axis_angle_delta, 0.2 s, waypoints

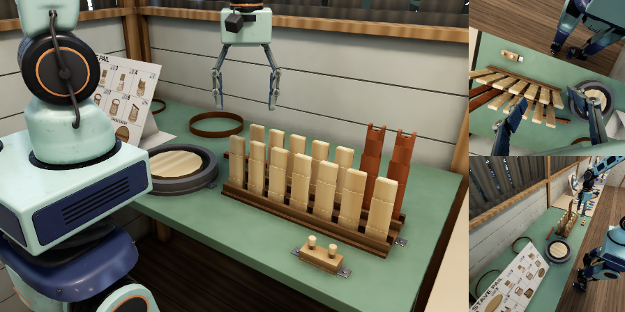R 345 -132 290, -1 0 -100, -58 82 0, 96. Base. Camera -274 -572 545, 71 54 -45, 60 -80 -1

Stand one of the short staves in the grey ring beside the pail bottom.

position: 3.2 3.3 -2.5; rotation: 0.00 0.00 1.00 23.5; gripper: 6.4
base: 0.0 0.0 0.0
